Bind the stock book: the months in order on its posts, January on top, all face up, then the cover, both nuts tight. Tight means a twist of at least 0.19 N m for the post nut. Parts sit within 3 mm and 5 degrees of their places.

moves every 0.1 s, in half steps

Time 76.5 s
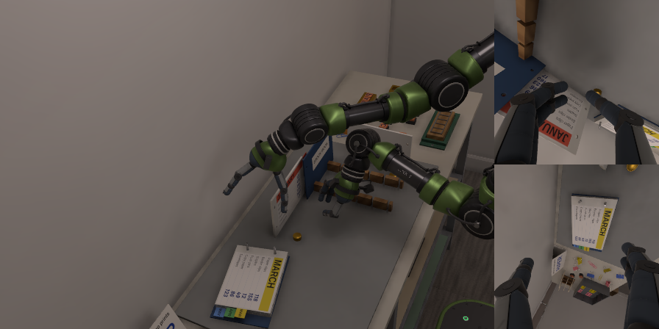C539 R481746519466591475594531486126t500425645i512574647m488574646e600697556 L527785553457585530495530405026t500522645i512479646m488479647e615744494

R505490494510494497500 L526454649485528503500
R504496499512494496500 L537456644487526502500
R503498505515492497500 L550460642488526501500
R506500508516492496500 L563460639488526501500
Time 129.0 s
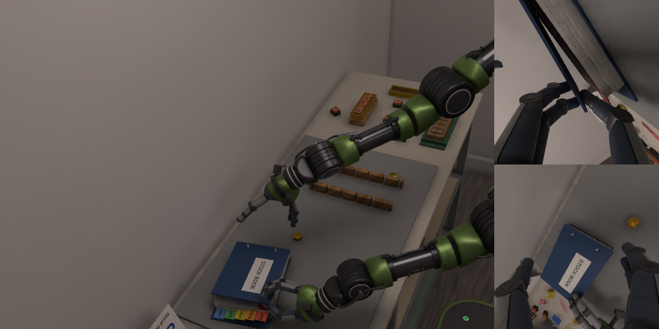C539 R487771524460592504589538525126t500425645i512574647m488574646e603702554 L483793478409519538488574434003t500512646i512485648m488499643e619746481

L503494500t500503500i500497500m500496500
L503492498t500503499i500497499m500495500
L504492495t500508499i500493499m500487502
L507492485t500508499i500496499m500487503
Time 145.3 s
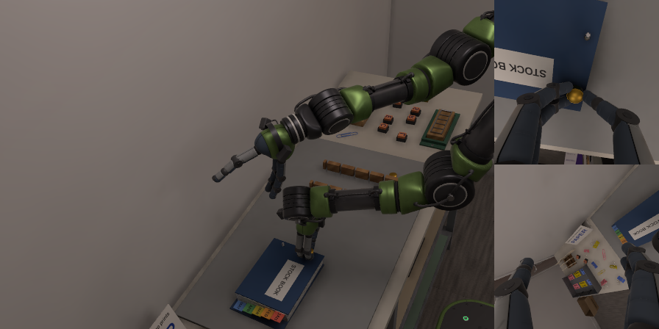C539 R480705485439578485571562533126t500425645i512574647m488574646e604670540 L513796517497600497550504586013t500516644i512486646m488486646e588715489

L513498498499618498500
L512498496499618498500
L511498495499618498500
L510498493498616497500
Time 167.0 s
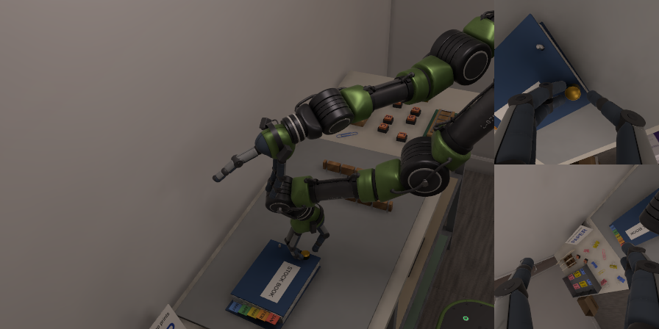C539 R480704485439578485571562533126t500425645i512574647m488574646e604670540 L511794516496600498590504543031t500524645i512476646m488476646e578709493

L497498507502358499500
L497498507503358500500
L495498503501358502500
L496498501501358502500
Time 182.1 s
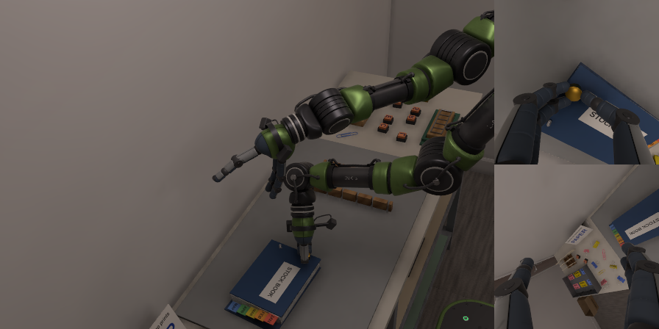C539 R480704485439578485571562533126t500425645i512574647m488574646e604670540 L509796513500600503492503400013t500514643i512482646m488486645e587713498

L501496502500540500500
L500496503500542500500
L498496504501542502500
L500496503501542502500m500507497
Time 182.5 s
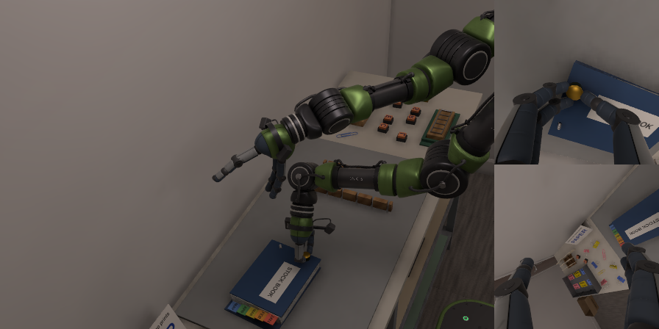C539 R480704485439578485571562533126t500425645i512574647m488574646e604670540 L509796514501600504468504405012t500514643i512481646m488489644e590715497

L500496503500542503500
L501496502498542501500t500484493i500521492m500506498
L501496502498542501500
L501496502500542500500t500484493i500523491m500503499
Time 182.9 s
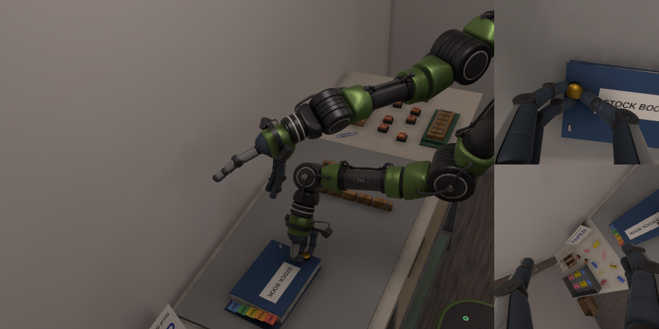C539 R480704485439578485571562533126t500425645i512574647m488574646e604670540 L508796514502600503445503416010t500513643i512480647m488492643e594716496

L501496502501540502500
L500496500501532502500
L500496500500524503500
L500496500498518501500i500525490m500503500
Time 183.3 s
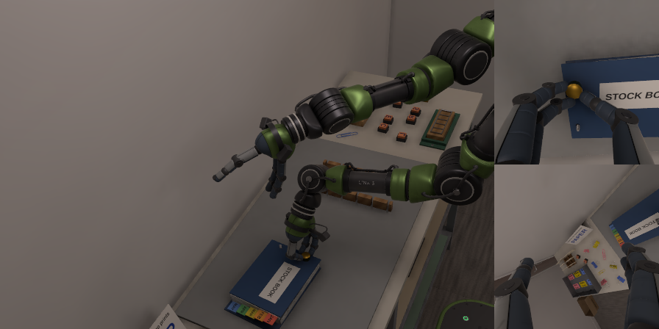C539 R480704485439578485571562533126t500425645i512574647m488574646e604670540 L508796514502600503431503428010t500513643i512480647m488492643e597718494

L501498502500516500500
L501498502500514500500
L501498502500514500500
L501496502500514500500
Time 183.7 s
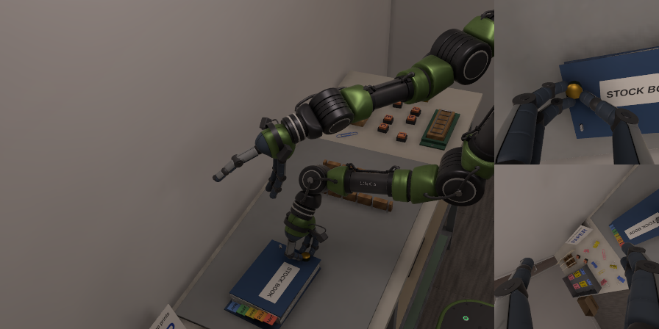C539 R480704485439578485571562533126t500425645i512574647m488574646e604669540 L508796514503600502425504434010t500513643i512480647m488492644e598718494

L501496502501514502500
L501496502500514503500
L501498502500516503500
L501498502498516501500i500526489m500502499
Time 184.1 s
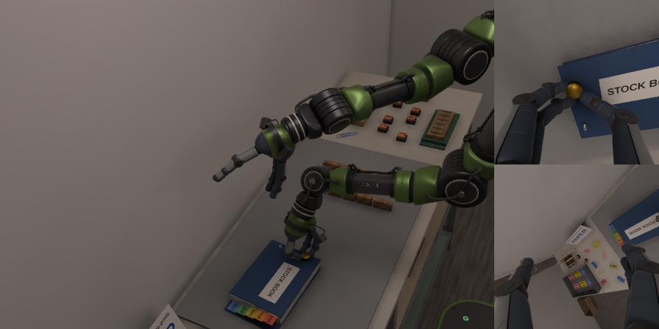C539 R480704485439578485571562533126t500425645i512574647m488574646e604669540 L508796514502600502420503441010t500513643i512480647m488492644e599719493

L500498500500514500500
L500498500500510500500
hold
hold
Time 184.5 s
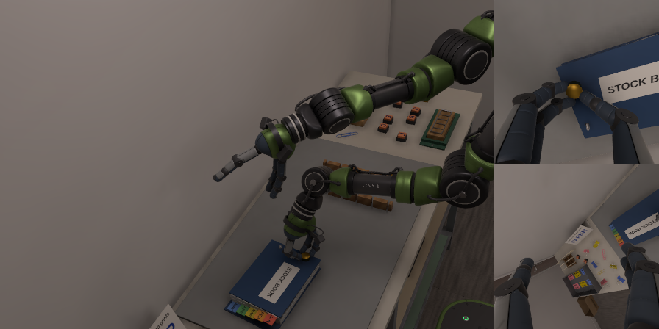C539 R480704485439578485571562533126t500425645i512574647m488574646e604669540 L508796514503600502417504445010t500512643i512480647m488492644e600719493

hold
L503498500500500500500
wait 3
Li500527488m500501500
hold
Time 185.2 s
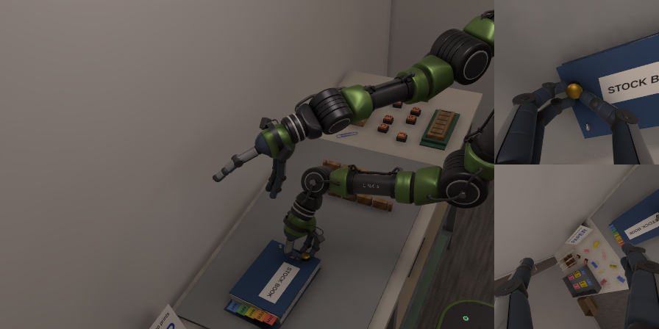C539 R480704485439578485571562533126t500425645i512574647m488574646e604669540 L508796514503600502417504444010t500512643i512480647m488491645e600719493

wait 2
L503498500500500500500t500490496i500519493
L502496499501494502500t500497499i500506499m500501500
L502494496500478503500t500501500i500499500m500499500
L503490493498458501500t500502500i500498500m500497500
L507488490500430500500t500503500i500497500m500496500
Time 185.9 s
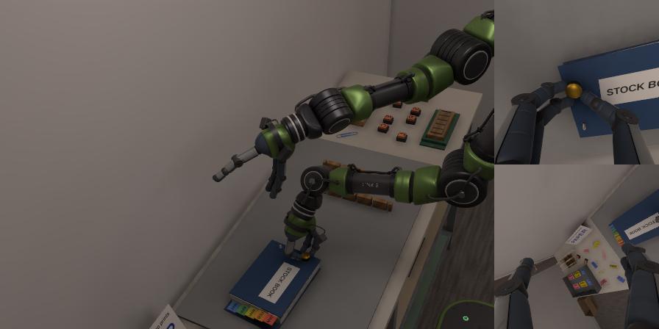C539 R480704485439578485571562533126t500425645i512574647m488574646e604670540 L508796514502600503424503435014t500514643i512477648m488489645e599718493

L511488487500406500500t500505500i500497499m500495500
L511494492500390500500t500507501i500497499m500490500
L512502496499392498500t500507502i500499500m500489501
L507506500499424498500t500505502i500501500m500489501
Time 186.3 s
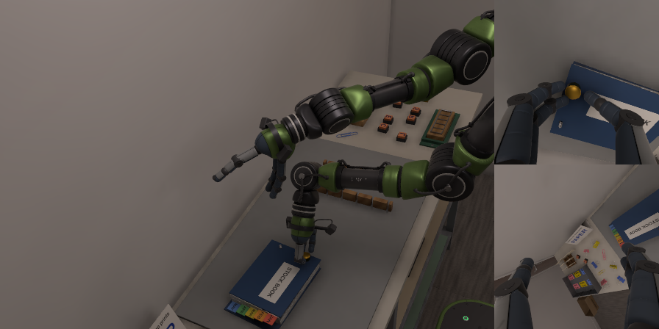C539 R480704485439578485571562533126t500425645i512574647m488574646e604670540 L509795512500600504474504403027t500521644i512475647m488480646e592715496

L504506502t500503501m500494501
L504502502500488500500t500502501m500499501
L504500502m500502500
hold
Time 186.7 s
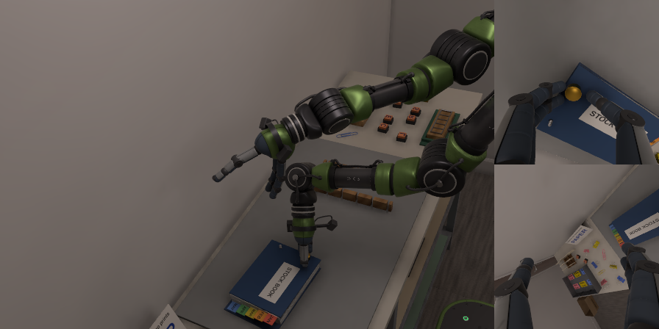C539 R480704485439578485571562533126t500425645i512574647m488574646e604670540 L510796512500600504492504400031t500524645i512476647m488475647e589714498

Lt500502500
Lm500501500
Lt500496500i500505500m500504500
Lt500490500i500511499m500511500
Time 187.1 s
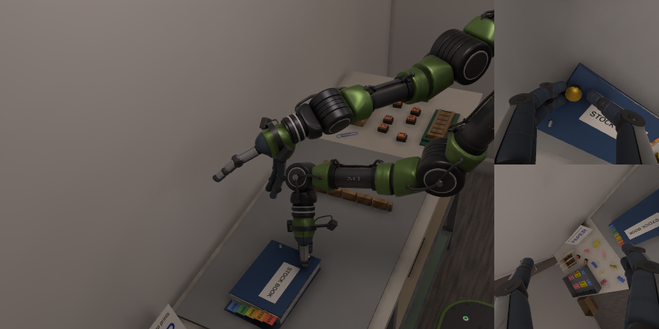C539 R480704485439578485571562533126t500425645i512574647m488574646e604670540 L510796512500600504491504400028t500523645i512478647m488478646e588714498

L504500499t500495499i500505499m500504499
Lt500489495i500510496m500508497
L503500498500502500500t500484492i500515494m500512495
L502498499500508500500t500484492i500516494m500513495
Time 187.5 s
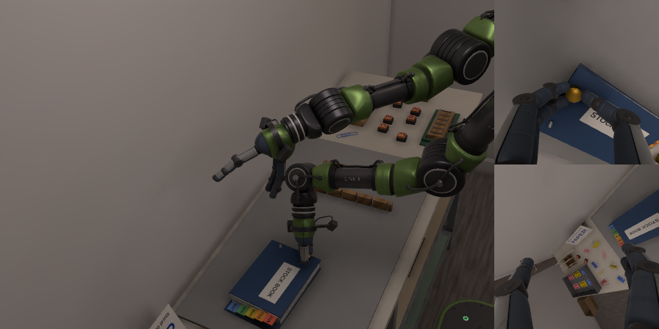C539 R480704485439578485571562533126t500425645i512574647m488574646e604670540 L510796513500600504491504401015t500514643i512482646m488483645e589714498

L502496499498516501500t500484493i500516494m500514495
L502496499498528501500t500485494i500517494m500514495
L500496500498538501500
L500496500500544500500t500486494m500514495
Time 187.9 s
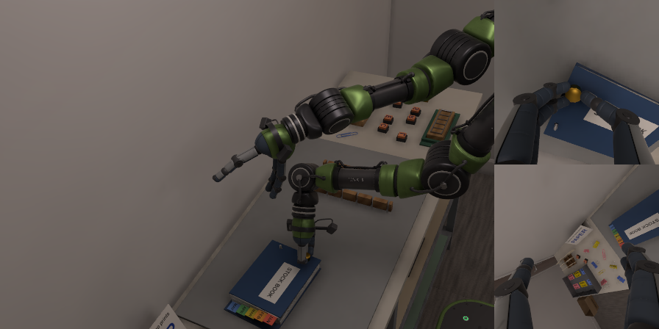C539 R480704485439578485571562533126t500425645i512574647m488574646e604670540 L510796512501600503474503404013t500514643i512482646m488484645e591715497

L500496500500546500500
L500496500500546500500
L500496500500546503500
L498496501500546503500m500510496
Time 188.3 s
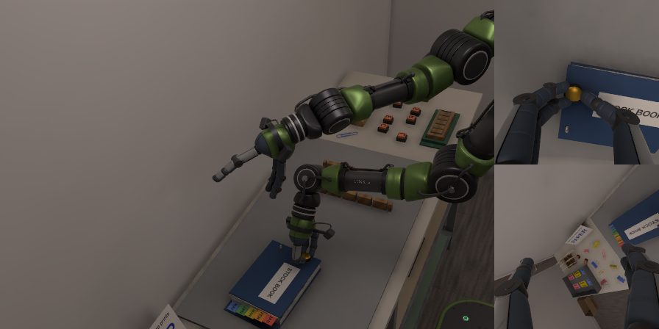C539 R480704485439578485571562533126t500425645i512574647m488574646e604670540 L509796512502600503448504414013t500514643i512482646m488486645e595717495

L501496502500544503500
L501496502500536500500
L501496502500528500500
L500496500500520500500
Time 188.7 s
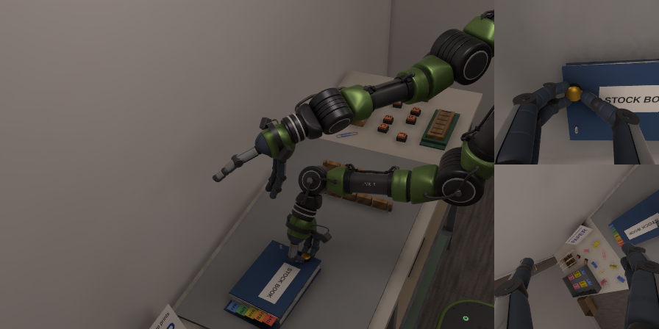C539 R480704485439578485571562533126t500425645i512574647m488574646e604670540 L509796513503600502432504427013t500514643i512481646m488486645e598718494

L501496502501518502500
L501496502501516502500i500519493
L501496502501516502500
L501496502498516501500t500484493i500521492
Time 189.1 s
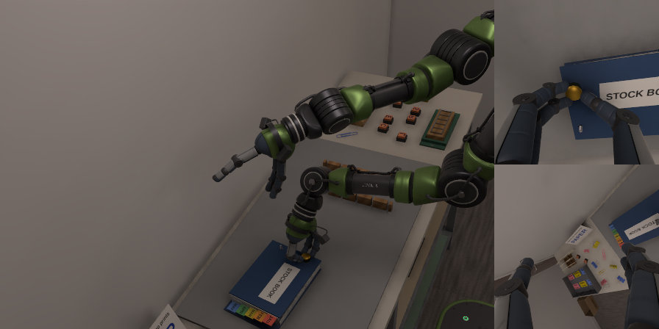C539 R480704485439578485571562533126t500425645i512574647m488574646e604670540 L509796513502600503425504433013t500514643i512481646m488488644e599719493

L503496500498516501500
L502498499500516500500
L502498499500516500500
L502498499500516500500t500485494i500523491m500507498
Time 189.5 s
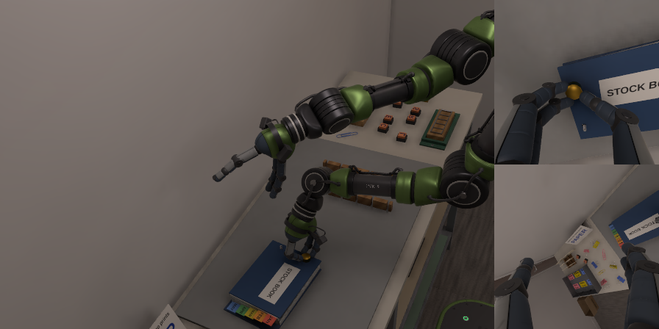C539 R480704485439578485571562533126t500425645i512574647m488574646e604670540 L508796513503600502419503441011t500512642i512480647m488489644e600719493

L503498500500518500500
L503498500500526500500
L503498500501536502500i500525490
L503498500501542502500
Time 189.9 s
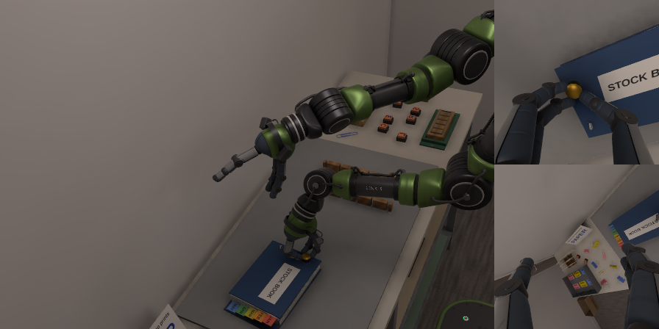C539 R480704485439578485571562533126t500425645i512574647m488574646e604669540 L508796513503600502411503455009t500512643i512479647m488492644e602719492

L502498499498542501500
L502498499498530501500t500485494i500527489m500501500
hold
hold
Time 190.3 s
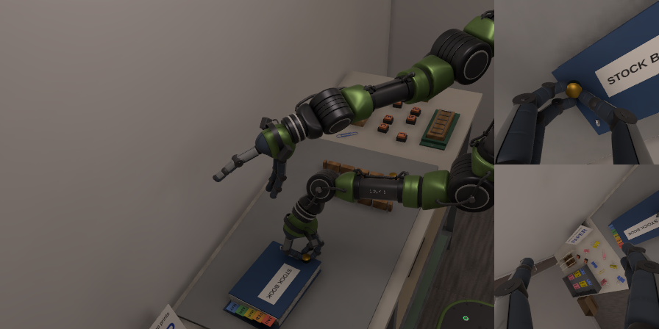C539 R480704485439578485571562533126t500425645i512574647m488574646e604669540 L508796513503600501405503470008t500511643i512479648m488493644e604720491

L503500500500504500500
Lt500487494i500525490m500499500
Lt500488494i500523490
L503500500500500500500t500491496i500518494
L503500500500498500500t500497499i500506498
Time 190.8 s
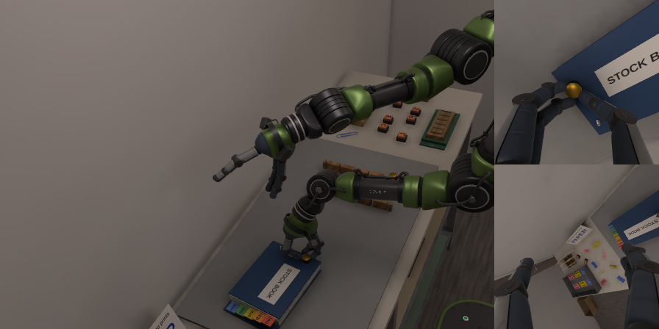C539 R480704485439578485571562533126t500425645i512574647m488574646e604669540 L508796513503600501404503471009t500511643i512479647m488492644e604720490

L503498500500494500500t500501500i500499500
L504496495500478500500t500502500i500498500m500498500
L504492492500458500500t500503500i500497500m500497500
L506490488500432500500t500504500i500497500m500495500
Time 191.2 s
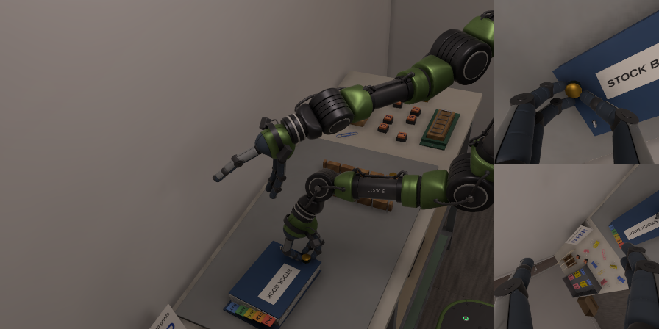C539 R480704485439578485571562533126t500425645i512574647m488574646e604669540 L508796513503600502409503459014t500514643i512476648m488491644e603720491

L508488487500410500500t500509501i500496499m500488502
L509492489500396500500i500499499m500485502
L509496491500390500500t500507502i500502500m500485503
L508500497500390500500i500503500m500491502
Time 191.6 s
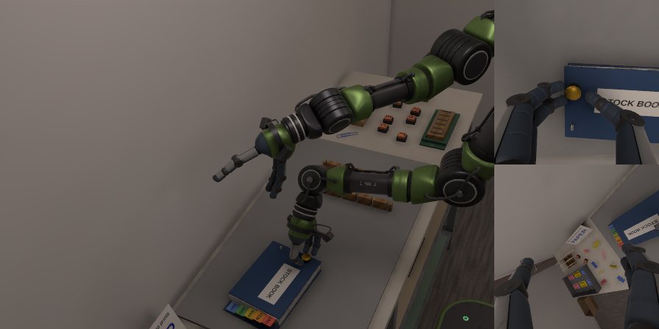C539 R480704485439578485571562533126t500425645i512574647m488574646e604670540 L510795511502600504446504416030t500522645i512474647m488477646e597718494

L506502501500396500500m500499501
L505504504499428498500
L504506502m500503500
hold
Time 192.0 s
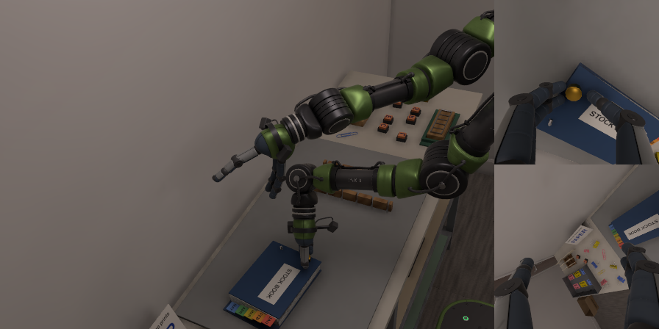C539 R480704485439578485571562533126t500425645i512574647m488574646e604670540 L510796511500600504491504400031t500524646i512476647m488476647e589714497

L504500502500498500500
Lt500501500
hold
L503500500
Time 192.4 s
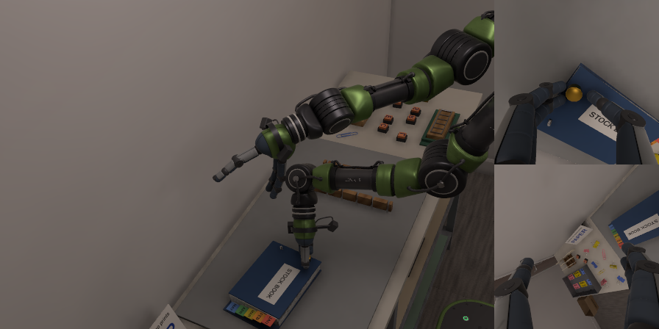C539 R480704485439578485571562533126t500425645i512574647m488574646e604670540 L510796511500600504492504400031t500524645i512476647m488476647e589714497

Lt500496500i500505500m500504500
L503500498t500492500i500508500m500508500
L503502498t500494499i500505499m500505499
Lt500487495i500511496m500511496
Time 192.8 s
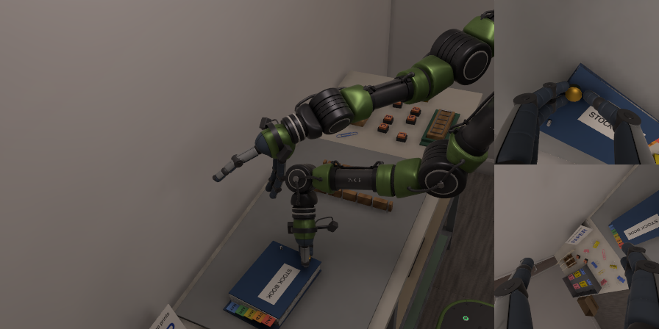C539 R480704485439578485571562533126t500425645i512574647m488574646e604670540 L510796511500600504492504400020t500518645i512481647m488481647e589714497

Lt500482492i500516494m500515494
L502500499500508500500t500483492i500516494m500516494
L500498497500516500500t500484493i500516494m500516495
L500498497498528501500i500516494
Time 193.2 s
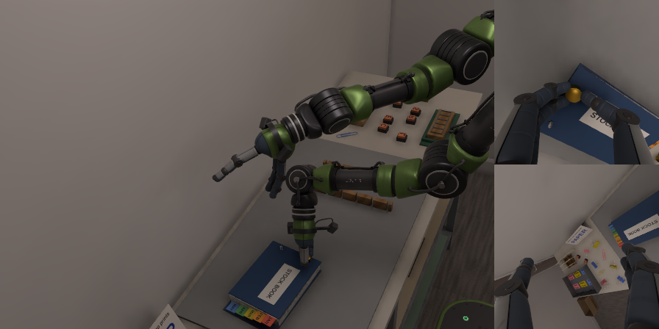C539 R480704485439578485571562533126t500425645i512574647m488574646e604670540 L510796511501600504487504401014t500514643i512483646m488484646e589714497

L500498497498538501500i500517494
L502498499498544501500
L500498500500544500500
L502498499500536500500
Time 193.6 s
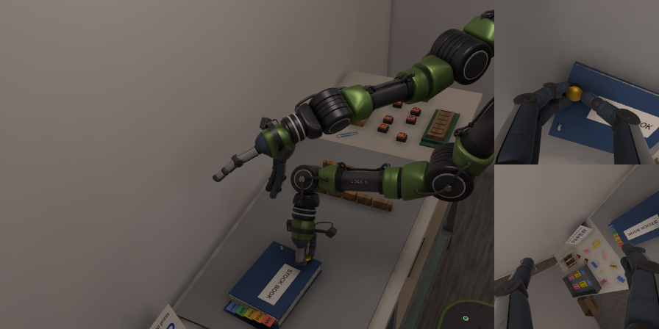C539 R480704485439578485571562533126t500425645i512574647m488574646e604670540 L509796511502600504464504407013t500514643i512482646m488486645e593716496

L502498499498526501500t500484493i500519493m500512495
L502498499498520501500
L502498499500516503500
L502498499498516501500i500520492m500510496
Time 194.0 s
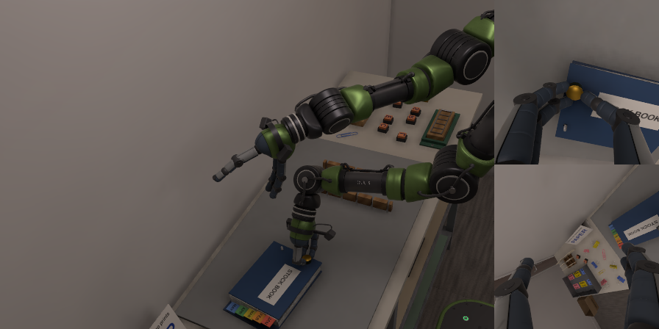C539 R480704485439578485571562533126t500425645i512574647m488574646e604670540 L509796511502600504453504412013t500514643i512481647m488488645e595717495

L503498498498518501500
L502498499498526501500
L502498499500536500500
L502498499500542500500t500484493i500522491m500507497
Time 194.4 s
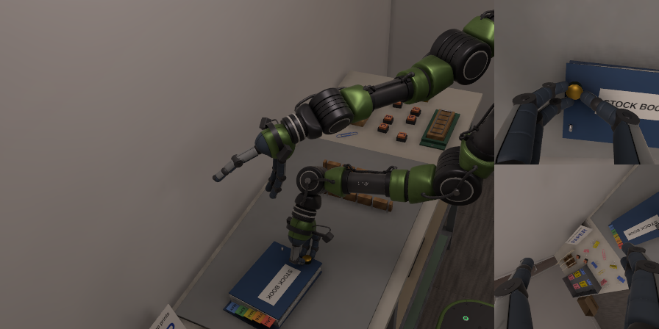C539 R480704485439578485571562533126t500425645i512574647m488574646e604670540 L509796511503600503440504420012t500514643i512480647m488490644e597718494

L502498499500544503500
L501498502500536503500
L501498502500526503500i500525490
L502498499498520501500
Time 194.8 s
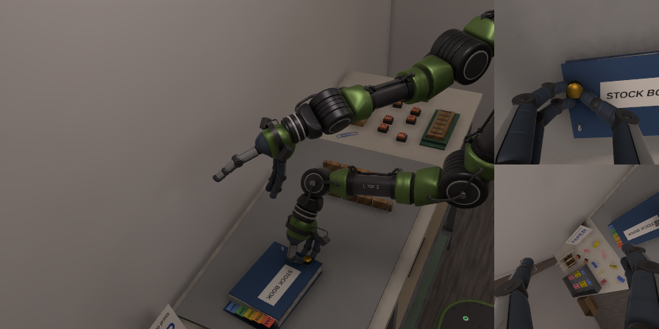C539 R480704485439578485571562533126t500425645i512574647m488574646e604670540 L509796512502600503426503433010t500513643i512479647m488493643e600719493

L502500499500518500500m500502500
L502500499500516500500
L502500499500514500500i500527489m500498501
L503500498498510501500
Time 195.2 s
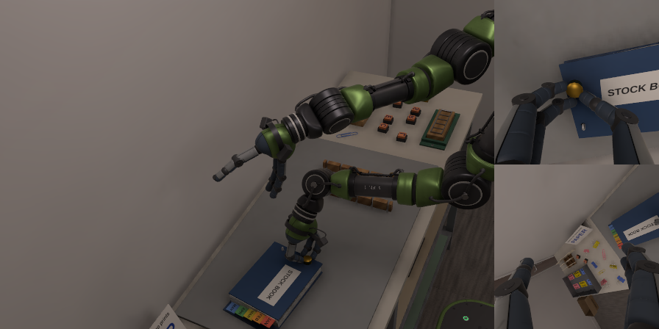C539 R480704485439578485571562533126t500425645i512574647m488574646e604669540 L509796512503600503420504440009t500512642i512479647m488494643e601719492

hold
hold
L503498500500500500500
hold
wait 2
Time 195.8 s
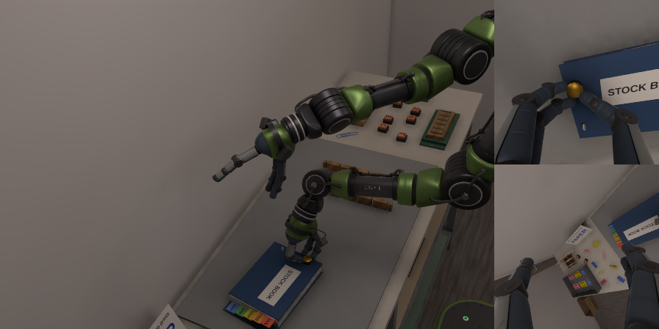C539 R480704485439578485571562533126t500425645i512574647m488574646e604669540 L509796512503600503420504441009t500512642i512479647m488492644e601719492

L503498500500500500500
hold
Lt500487495i500525490m500507497
hold
L503498500500500500500
Lt500486494i500526489
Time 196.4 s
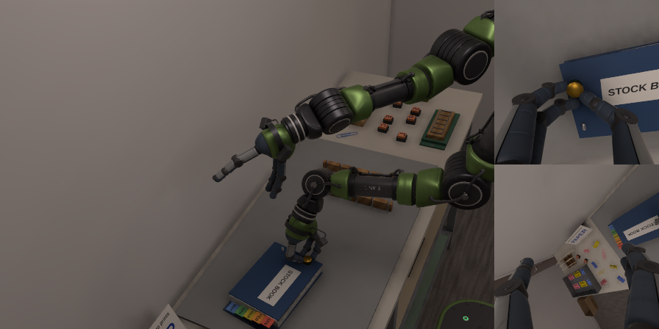C539 R480704485439578485571562533126t500425645i512574647m488574646e604670540 L509796512504600503420504440007t500512643i512479647m488498641e601719492

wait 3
Lt500492497i500515495
L503498498500498503500t500499500i500502500
L504496495500482503500t500501500i500499500m500498500
L506492491500460503500t500503500i500498500m500497500
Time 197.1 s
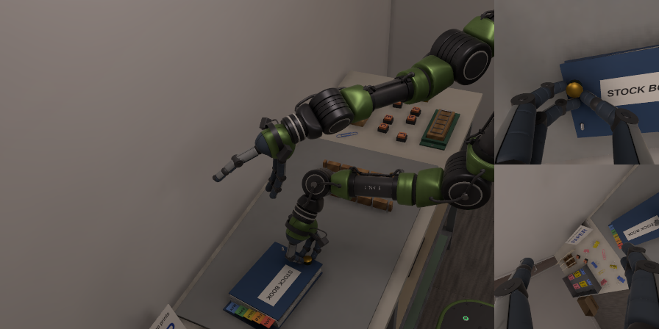C539 R480704485439578485571562533126t500425645i512574647m488574646e604670540 L509796511503600503424504436009t500514643i512477647m488499641e601719492

L508490487498430501500t500504500i500497500m500495501
L511490487500406500500t500507500i500495499m500488502
L511494492500392500500t500508501i500496499m500483504
L509500496499394498500i500500499m500480505
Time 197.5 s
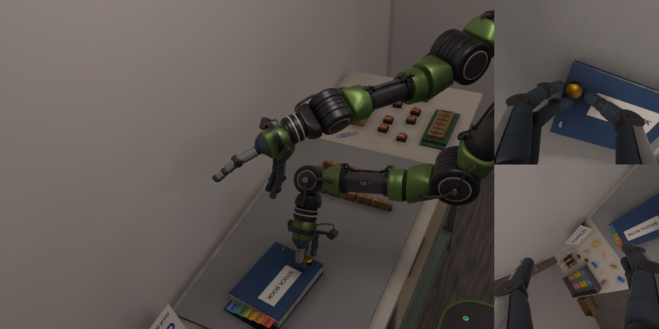C539 R480704485439578485571562533126t500425645i512574647m488574646e604670540 L510795509500600504469504405025t500521644i512473647m488486643e596717494

L507504500499426498500t500504502i500503500m500482505
L504506502499462498500m500491503
Lm500499501
L504500502500498500500
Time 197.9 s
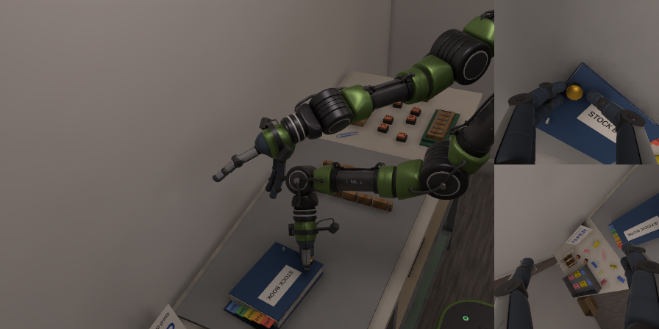C539 R480704485439578485571562533126t500425645i512574647m488574646e604670540 L511796509500600503494503400032t500524645i512476647m488475647e590714496

Lt500501500
hold
hold
L504502499t500497501i500504500m500505500
L507502495t500492501i500508500m500508500
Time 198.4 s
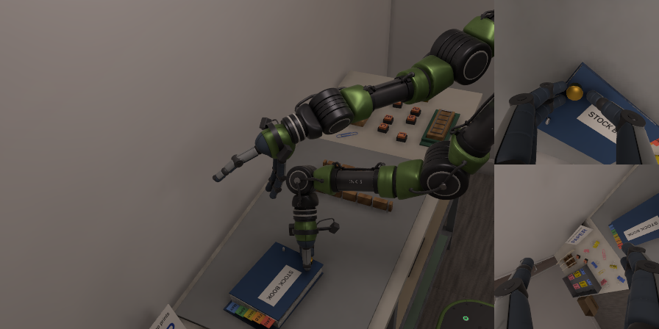C539 R480704485439578485571562533126t500425645i512574647m488574646e604670540 L511796509500600503494503400028t500523645i512478647m488478647e590715496

Lt500495499i500505499m500505499
Lt500487495i500511496m500510496
L504502499500508500500t500482491i500516494m500514494
L502500499500518500500t500483492i500516494m500515494
